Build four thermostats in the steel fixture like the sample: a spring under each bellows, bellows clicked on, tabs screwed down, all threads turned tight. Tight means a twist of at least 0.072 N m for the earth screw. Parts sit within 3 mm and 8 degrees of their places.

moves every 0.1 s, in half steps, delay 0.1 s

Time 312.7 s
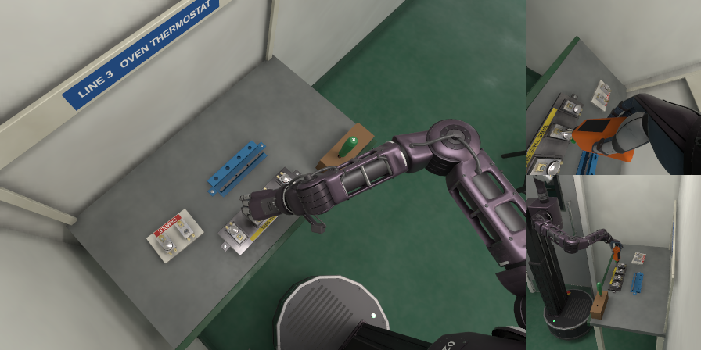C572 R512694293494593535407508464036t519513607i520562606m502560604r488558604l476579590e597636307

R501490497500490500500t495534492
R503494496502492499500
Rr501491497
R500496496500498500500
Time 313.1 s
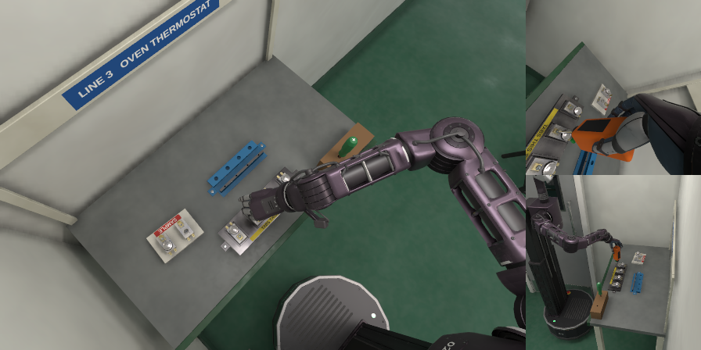C572 R512693293492593535410508457036t519513607i520562606m502560604r488558604l476579590e598635308

hold
hold
hold
R513480509500514500500
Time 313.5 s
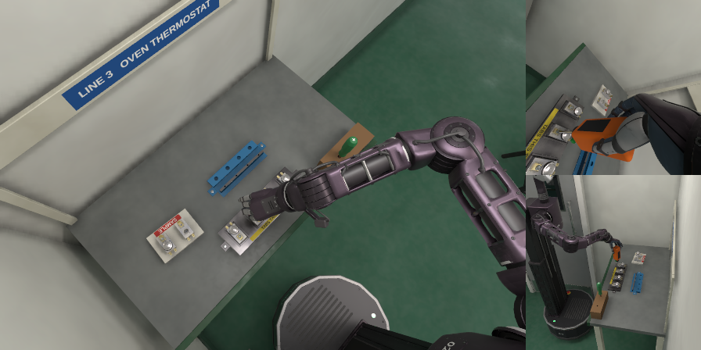C572 R512693293491593535410508456036t519513607i520562606m502560604r489558604l476579590e598635308

R526466523502530499500
R540466538503546501500
R546482545502554499500
R541496540500550500500
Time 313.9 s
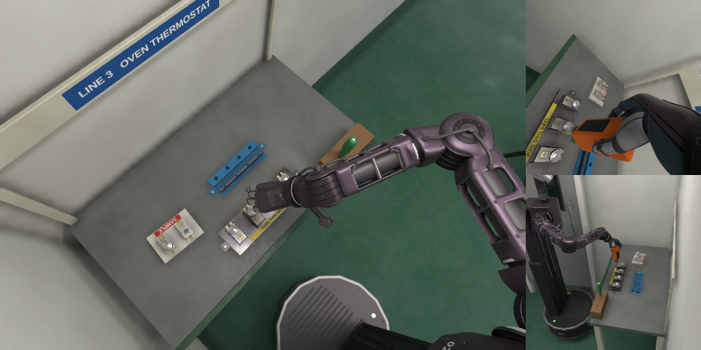C572 R516689296496593536405508469036t519513607i520562606m502560604r489558604l476579590e602633309

R529504528502536499500
R515510513502520499500
R506510504
R504508498500502500500e500500500
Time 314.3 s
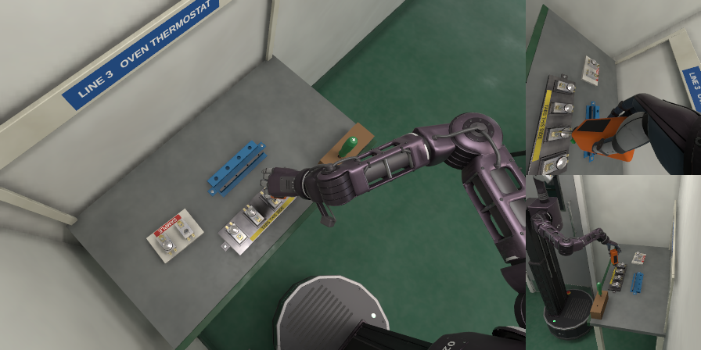C572 R524689304508593536400508500036t519513607i520562606m502560604r489558604l476579590e606635310

R501506497e500498500
Re500500500
hold
hold
